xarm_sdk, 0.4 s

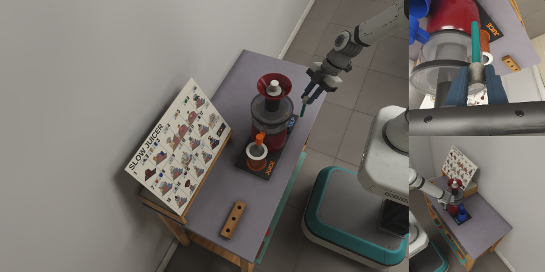R 419 34 291, 31 44 -84, -83 56 0, 21. Camera 349 774 1177, 33 -43 -84, -89 -45 -12
arm.set_servo_cartesian([419.2, 33.6, 291.0, -179.7, 32.4, -124.2])
arm.set_gripper_position(159)

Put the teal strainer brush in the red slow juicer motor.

arm.set_servo_cartesian([446.0, -3.9, 203.5, -179.4, 31.9, -126.7])
arm.set_gripper_position(114)
